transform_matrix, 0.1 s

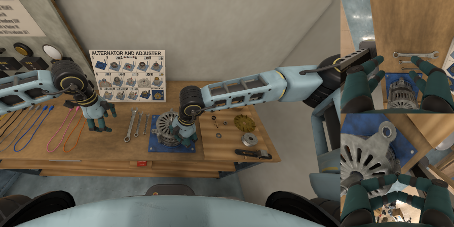R 333 -44 110, -5 6 -100, -75 -66 0, 0, tips 19 -8 109, 19 9 108, -19 5 107, -19 -5 107. L 379 260 164, 0 0 -100, 100 0 0, 55, tips 19 35 132, 19 -36 131, -19 -35 131, -19 35 131. Base. Head 0 54. Camera 126 1 579, 58 0 -81, 0 -100 0
right matrix: 0.660 -0.749 -0.054 0.333 -0.747 -0.662 0.064 -0.044 -0.084 -0.002 -0.996 0.110; gripper: 0.000; thumb: 0.019 -0.008 0.109; index: 0.019 0.009 0.108; middle: -0.019 0.005 0.107; ring: -0.019 -0.005 0.107
left matrix: 0.004 1.000 0.005 0.379 1.000 -0.004 -0.001 0.260 -0.001 0.005 -1.000 0.164; gripper: 0.055; thumb: 0.019 0.035 0.132; index: 0.019 -0.036 0.131; middle: -0.019 -0.035 0.131; ring: -0.019 0.035 0.131
base: 0.000 0.000 0.000
head: 0.001 0.950

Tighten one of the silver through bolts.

right matrix: 0.656 -0.753 -0.056 0.333 -0.750 -0.658 0.066 -0.044 -0.087 -0.001 -0.996 0.108; gripper: 0.002; thumb: 0.019 -0.010 0.109; index: 0.019 0.011 0.108; middle: -0.019 0.007 0.107; ring: -0.019 -0.007 0.107
left matrix: 0.004 1.000 0.005 0.379 1.000 -0.004 0.000 0.260 0.000 0.005 -1.000 0.164; thumb: 0.019 0.036 0.131; index: 0.019 -0.035 0.131; ring: -0.019 0.034 0.131
head: 0.000 0.950
